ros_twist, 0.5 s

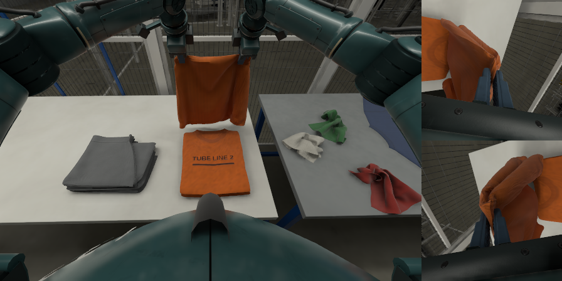R 700 -105 1190, 55 4 -83, -83 -5 -55, 8. L 683 97 1200, 54 4 -84, 84 4 54, 7. Base. Head 0 48. Camera 108 0 1422, 67 0 -74, 0 -100 0

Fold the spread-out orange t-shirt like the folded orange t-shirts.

right_twist: {linear: {x: -0.078, y: -0.003, z: 0.027}, angular: {x: -0.02, y: 0.15, z: 0.11}}
right_gripper: {position: 0.006}
left_twist: {linear: {x: -0.092, y: -0.005, z: 0.029}, angular: {x: -0.02, y: 0.14, z: 0.10}}
left_gripper: {position: 0.004}
cmd_vel: {linear: {x: 0.000, y: 0.000}, angular: {z: 0.000}}
head: {pan: 0.00, tilt: 0.00}
